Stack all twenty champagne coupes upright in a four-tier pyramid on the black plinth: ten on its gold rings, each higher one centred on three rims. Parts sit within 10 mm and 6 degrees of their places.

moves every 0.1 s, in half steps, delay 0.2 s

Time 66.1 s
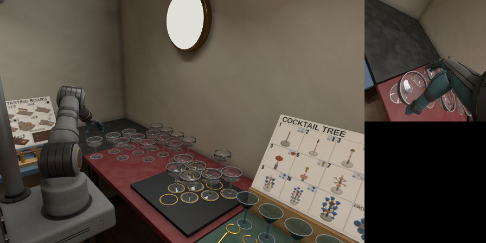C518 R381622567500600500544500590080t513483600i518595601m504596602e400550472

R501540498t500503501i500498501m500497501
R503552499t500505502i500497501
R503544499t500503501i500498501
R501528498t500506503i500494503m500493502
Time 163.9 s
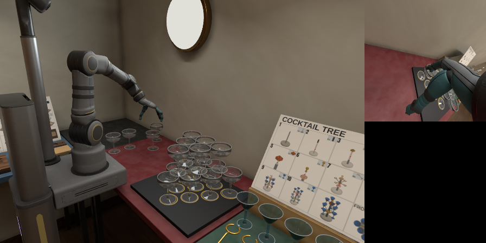C518 R460595554500600500599500489080t512484600i517592603m503595602e409519486

R423536603502476501500
R422536601502476501500e491524576
R419538599500474500500
R418538596500474500500
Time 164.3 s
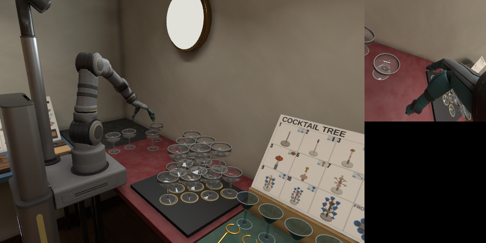C518 R445603575500600500600500505080t512484600i517592603m503595602e411523502

R417540593502476501500
R417542589502478501500
R431546573502482501500
R449550554502488501500
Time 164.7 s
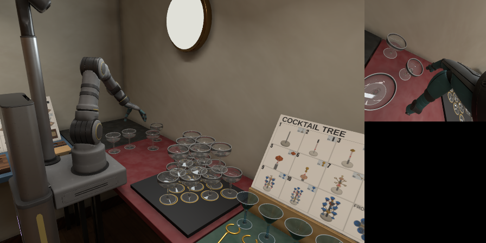C518 R431610592500600499598500519080t512484600i517592603m503595602e408529515

R473552528502494501500
R489552512
R499536502
R503518499
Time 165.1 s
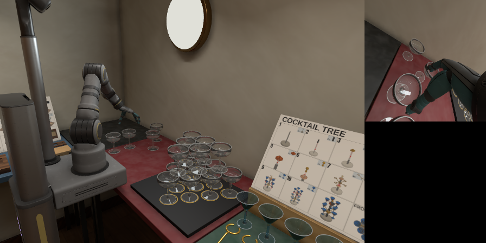C518 R422618600500600500597500526080t512484600i517592603m503595602e406535522

hold
hold
hold
hold
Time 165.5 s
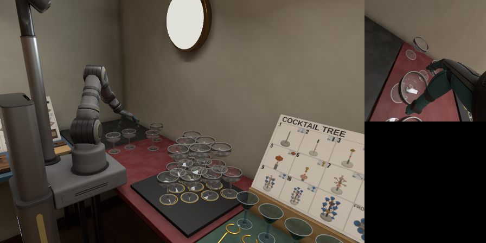C518 R422622601500600500597500526080t512484600i517592603m503595602e405536523

hold
hold
R502500497
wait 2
R503498499
hold
R503502499
R501520498
R501540498t500502501i501500499m500498501
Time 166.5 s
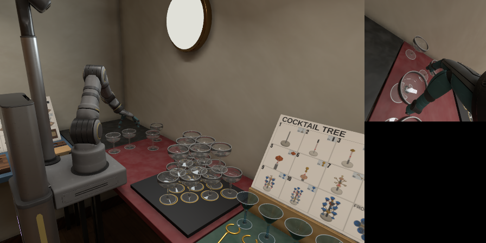C518 R422622600500600500597500526080t512484600i517592603m503595602e405536523

R501550498
R503546499t500503502i500495502m500498502
R503528499t500508504i500494502m500493503
R503510499t500512503i500494501m500488502
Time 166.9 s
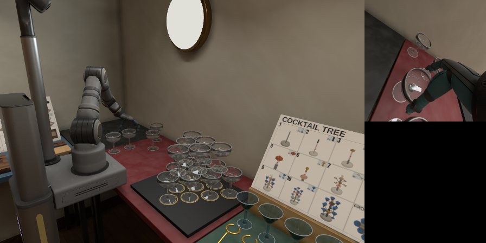C518 R422629600500600500597500526080t512485601i518589604m503594603e405538526

Rt500512502i500499500m500487501
R501500498t500505502i500496502m500501500
Rt500504501i500494502m500504500
Rt500511502i500485502m500496500
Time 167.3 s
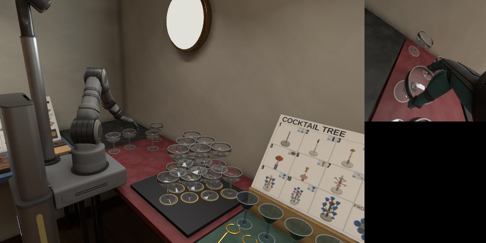C518 R422631600500600500597500526080t512493604i518588605m503584605e405539527

Rt500514502i499484501
Rt500511502i499488501m500495500
R501498498t501512502
R501494498t501513503m500498501
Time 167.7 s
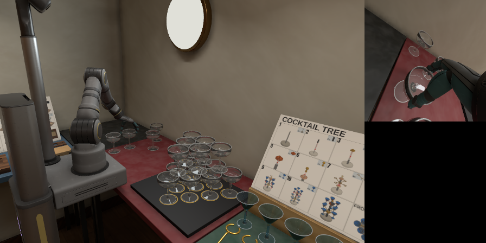C518 R422631600500600500597500526078t512492604i518582605m503583605e405539527

R503488499t501515503i500491501m500497501
R503478499i500489501
R504462498t500516502m500496500
R507450492t500517502i499487501
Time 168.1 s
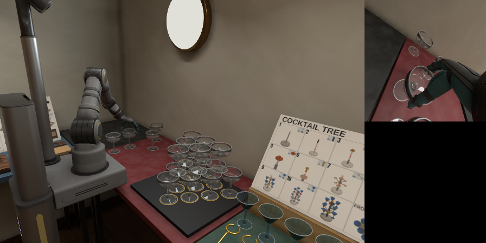C518 R422630600500600500597500526078t513493604i518583605m503583606e405539526

R519444474t500518502i499486501m501495500
R535442451t500519502
R554442425500504500500t500520502i499485501m500494500
R566440409500506500500t501521502i499484501
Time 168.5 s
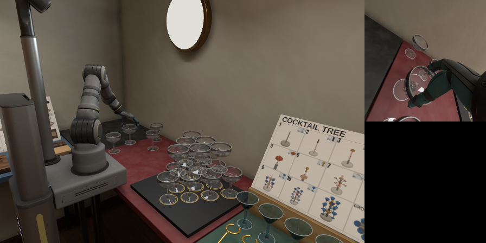C518 R425621597500600500597500526077t513493604i518583605m504583605e406533520

R573440399500508500500t501522502i499483501m500493500
R576438394498508499500t501523502
R578440395498508499500t501525502i499482501m501493500
R578440395i499481501
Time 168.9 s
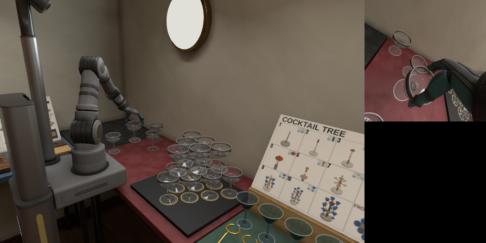C518 R435612583500600501597500523076t513494604i518582604m503583605e408526508

R576440394497508501500t501524502
R576440394497508501500i499482501
R576440394498508499500t501523502
R578440395500508500500
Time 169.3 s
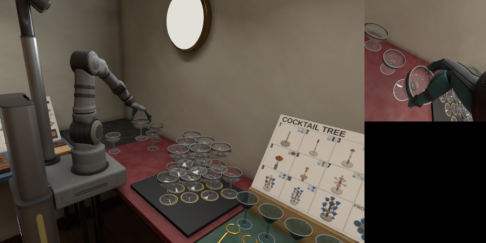C518 R447601565500600500598500519076t512494604i518582605m504583605e409520490

R578440395500508500500
R578440395500508500500
R576440394498508499500
R576440394498508499500
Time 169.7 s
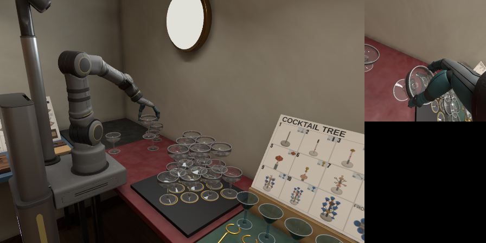C518 R462590544500600501599500514076t513494604i518582605m504583605e405520470

R576440394497508501500
R575440396498508499500e486516451
R575442396498508499500
R576444394498508499500
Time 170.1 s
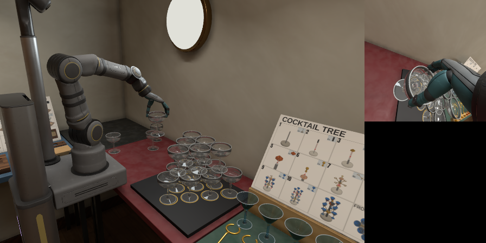C518 R473581528500600500599500510076t513494604i518582605m504583605e402522461

R579446393500508500500
R579452393500508500500
R580460391500506500500e509504489
R581466390498506499500e515500495
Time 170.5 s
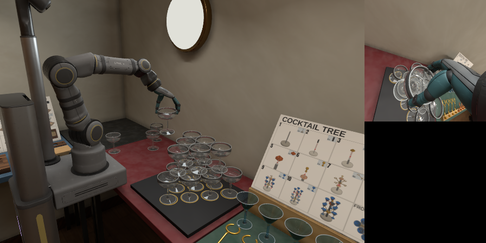C518 R487571510500600500600500506076t513494604i518582605m504583605e401524455

R581474390498506499500t501522502e522498498
R578478395498508499500e524496507
R564488412
R548498435
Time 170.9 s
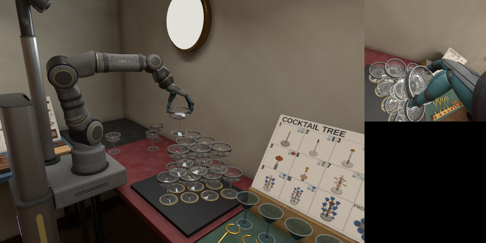C518 R502565489499600501600501502076t513494604i518582605m504583605e404524454

R528516463
R514528483
R505526496
hold
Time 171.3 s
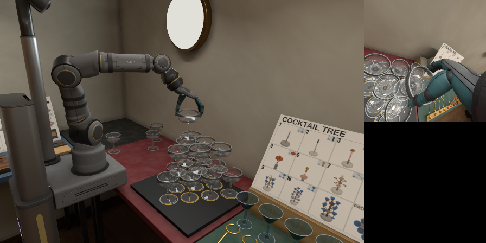C518 R508567480500600500600500500076t513494604i518582605m504583605e407524455

hold
hold
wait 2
R501500503
Rt502521502
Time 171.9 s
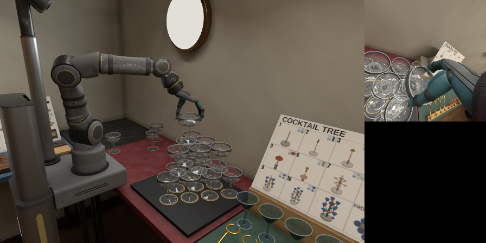C518 R508569480500600500600500500076t513494604i518582605m504583605e407524455

hold
R501500503
hold
R502500501
Rt500520502
R502502501
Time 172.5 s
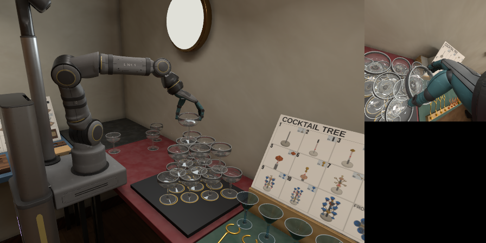C518 R508569480500600500600500500076t514493604i518582605m504583605e407524455

R502510501497500501500
R502520501492500502500m500494500
R503524499
R502524501t500514502i499487501m500496500
R502516501t500505501i500496501m500499500
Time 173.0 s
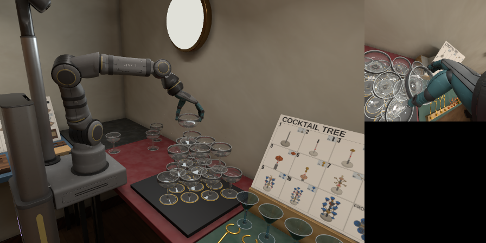C518 R508571480499600499600501500076t514493604i518582605m504583605e407523456

R502510501t500499500i500501500m500501500
Rt500499500i500502500m500502500
R502500501t500499500i500502500m500502500
Rt500499500i500502500m500503500
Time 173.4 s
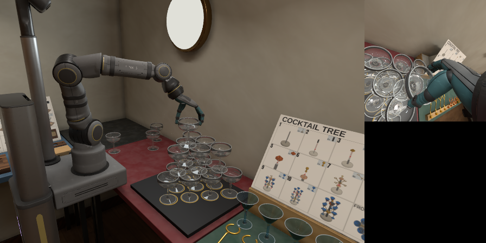C518 R508574480499600496600501500080t513491603i518583604m503583605e407523457

Rt500496499i500506499m500505500
Rt500493497i500509497m500508498
Ri499507498
Rt500499499i499503499
R502496501
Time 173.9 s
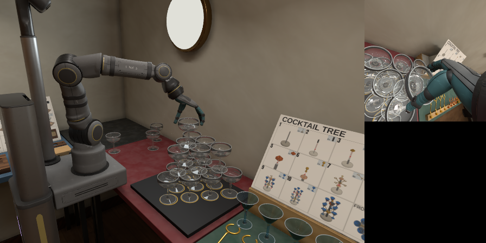C518 R508574480499600497600501500080t513485602i518591603m503590604e407523457

R500470500503500499500i500499500
R499444502508500498500
R496430511508498498500
R488436530504496500500t499499499i500501499m500502499e499504490
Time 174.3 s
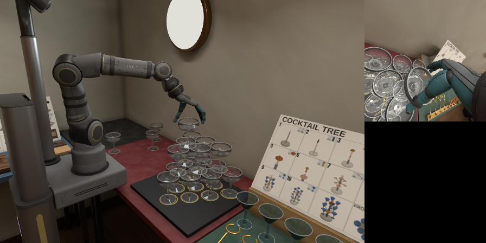C518 R508570480500600498600500500080t513486602i518592602m503593603e407523457

R477456561500492500500t499497499i500503499m500503499e499502497
R465476586500488500500t500498499e496500500
R454498605500486500500e494498503
R446516614500484500500e495498504
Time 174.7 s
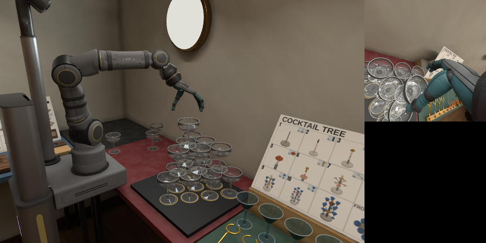C518 R505561489500600500600500504080t512484601i518595601m503595602e406524456

R443534617499482502500
R440544613500482500500
R438548610502482501500
R434550608502484501500
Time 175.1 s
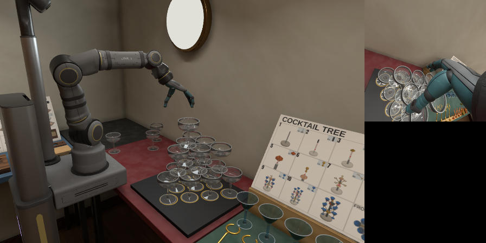C518 R495566508500600499599500514080t513484600i518596601m503596602e405523457

R431552606502482501500
R427554604500482500500
R425554600502482501500e510494519
R422552596501484503500e511492525
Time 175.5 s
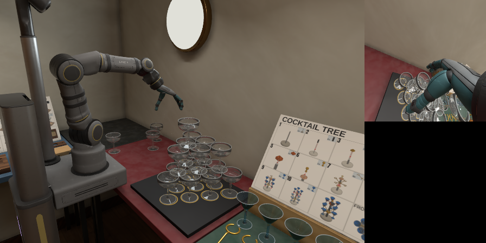C518 R483574526501600500597499524080t513484600i518596601m503596602e405522460

R419552594501484503500e511492529
R415552592500482500500e509492537
R411552588500482500500
R408552586502482501500
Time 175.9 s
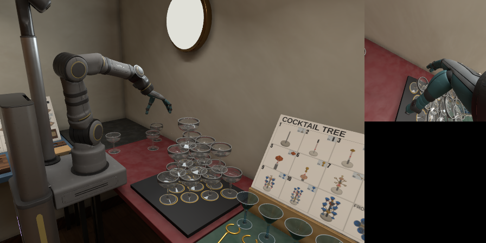C518 R469584543500600500594500533080t513484600i518596601m503596602e407521465

R406552580502482501500
R404554579502482501500
R402554575501482503500
R399552572501484503500
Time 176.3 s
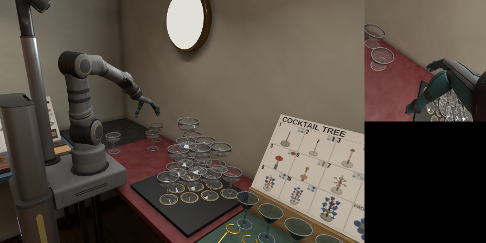C518 R452593557501600500590500543080t513484600i518596601m503596602e408519473

R395552567502484501500
R393552563500484500500
R392552561500482500500
R390552560500482500500
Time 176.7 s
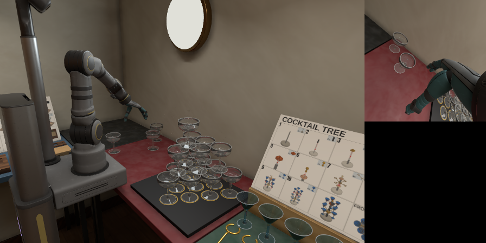C518 R434602569500600500586500552080t513484600i518596601m503596602e407519484

R389552554502482501500
R388552551501482503500
R397552543501486503500
R411552535501490503500
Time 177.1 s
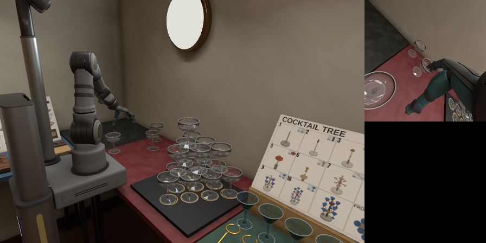C518 R415611579501600500580500560080t513484600i518596601m503596602e406521496

R442550522502494501500
R471546511
R492532502
hold
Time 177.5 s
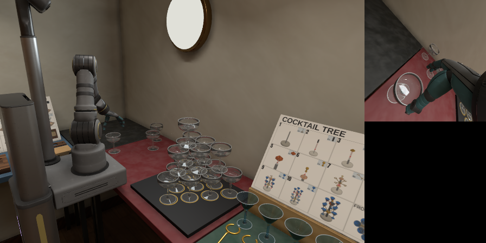C518 R403620584500600500577500564080t513484600i518596601m503596602e403525506

hold
hold
hold
hold
hold
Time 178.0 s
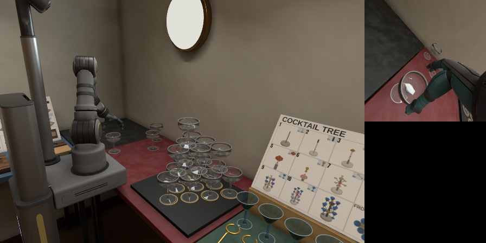C518 R402622584500600500577500564080t513484600i518596601m503596602e402525507

R503498499
R504498498
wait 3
R503520499
R503540499t500502501i500497501m500497501e486512524
R503552499
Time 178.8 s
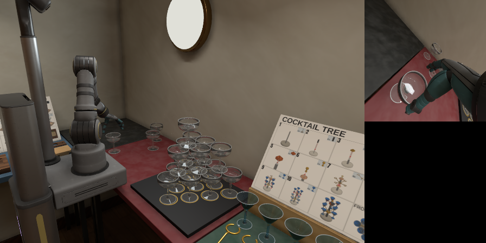C518 R402622584500600500577500564080t513484600i518596601m503596602e402525507

R501546498t500503502i500494503m500497502
R503528499t499508503i500490503m500493502
Rt500512503i500488503m500488502
Rt500512502i500490501m500488501
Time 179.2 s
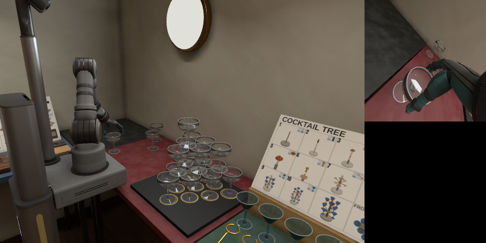C518 R402630584500600500577500564080t513487602i518590604m503592604e400528512

Rt500504501i500495501m500502500
Rt500515503i500487503m500501500
Rt501529503i499479503m500496501
Rt501534502i499476502m500492501
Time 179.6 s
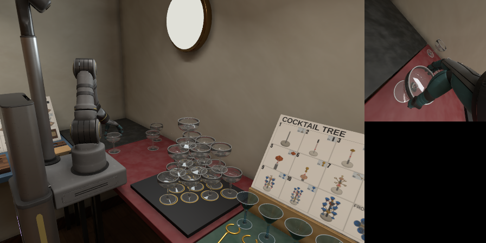C518 R402631584500600500577500564080t513492603i518584605m503587605e400528512

R503498499t502538501i499472500m500487500
R503490499t502538501i499470499m500489500
R503478499
R504462498
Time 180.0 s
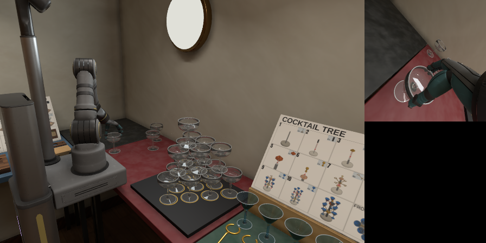C518 R403630584500600500577500564077t512493604i518582605m503583605e400528512

R508448493t502538501i499473499
R528442484500502500500
R553442472500506500500t502537501i499474499m500491500
R581442459500514500500t502536502i499474500
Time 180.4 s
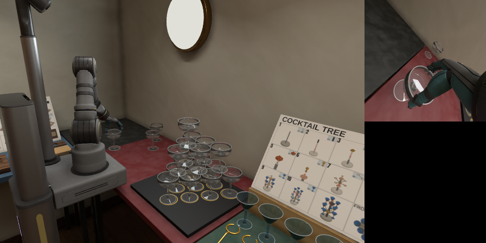C518 R404623583500600500577500564077t512493604i518582605m503583605e402525506

R599440448500522500500t502535501
R609438442500526500500t502534502i499475500
R611436439498528499500t502533502
R612438437498528499500
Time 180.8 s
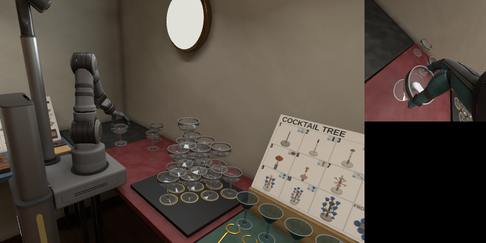C518 R416614576500600501582500557077t512493604i518583604m503583605e405521498

R611438434498528499500
R611440434500528500500
R609438433500528500500
R608438432500528500500
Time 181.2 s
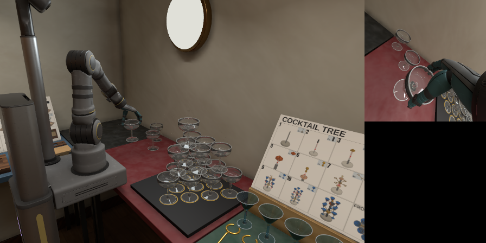C518 R438602564500600500591500541077t513493604i518583604m503583605e408519482

R609438431498528499500
R607438430498528499500
R607438430498528499500
R605438429500528500500
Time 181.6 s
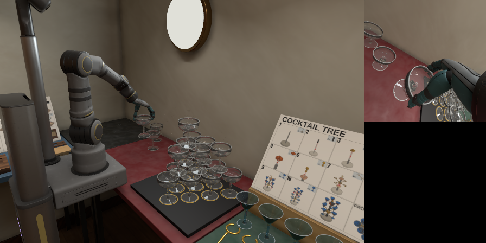C518 R456592552500600500597500525077t513493604i518583604m503583605e407519473

R603438428500528500500
R603440425498528499500
R603440425498528499500t501532502m501492500e508502498
R604440423498528499500
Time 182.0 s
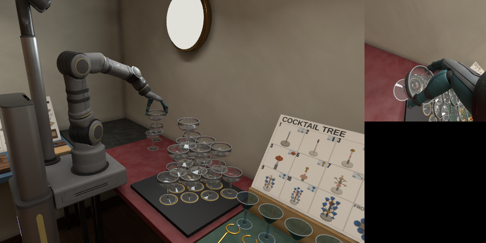C518 R472582542499600501599501511077t513493604i518583604m503583605e407520470

R602442422500528500500
R601444419498528499500
R600446417499528497500
R600450417499528497500
